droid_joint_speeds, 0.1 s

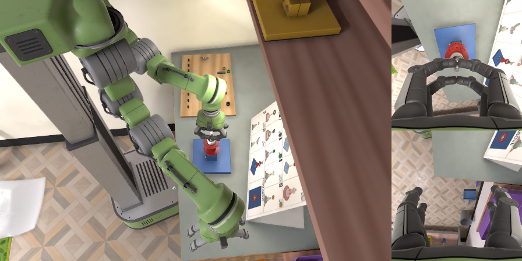R joints 75 -8 83 42 109 160 45, 191 -623 262, 0 0 -100, 98 -18 0, 126, tips 18 -74 147, 18 74 147, -18 74 147, -18 -74 147. L joints -63 22 43 41 49 -133 -100, 322 -282 183, 0 0 -100, 85 -53 0, 0, tips 19 8 131, 18 -8 132, -18 -6 130, -18 6 130. Torso joints 798. Base. Camera 110 -768 1062, 16 51 -85, 92 -38 -5

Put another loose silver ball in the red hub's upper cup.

[0.00, 0.00, 0.00, 0.00, 0.00, 0.00, 0.00, 0.00, 0.000, 0.000, 0.000, 0.000, 0.000, 0.000, 0.000, 0.000, 0.000, 0.000, 0.000, 0.000, -0.03, 0.06, -0.33, 0.03, -0.26, 0.41, -0.23, 1.00, 0.000, 0.000, 0.000, 0.000, 0.000, 0.000, 0.000, 0.000, 0.000, 0.000, 0.000, 0.000, 0.000, 0.000, 0.000, 0.00]
